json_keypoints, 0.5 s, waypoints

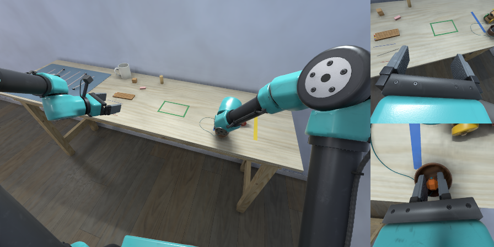R 636 -99 37, 28 1 -96, 4 -100 0, 24. L 570 411 210, 80 -43 -43, -51 -85 -10, 94. Camera 51 11 644, 70 9 -70, 13 -99 0
{"right": {"points": [601.6, -100.6, 152.3, 635.0, -77.3, 37.3, 636.6, -121.3, 37.3]}, "left": {"points": [474.1, 462.1, 261.3, 540.7, 362.4, 204.0, 598.9, 459.7, 215.9]}}

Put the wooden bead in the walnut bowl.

{"right": {"points": [602.3, -101.3, 152.7, 635.4, -70.6, 37.7, 637.6, -129.6, 37.7]}, "left": {"points": [474.0, 462.1, 261.4, 540.6, 362.4, 204.2, 598.8, 459.7, 216.0]}}
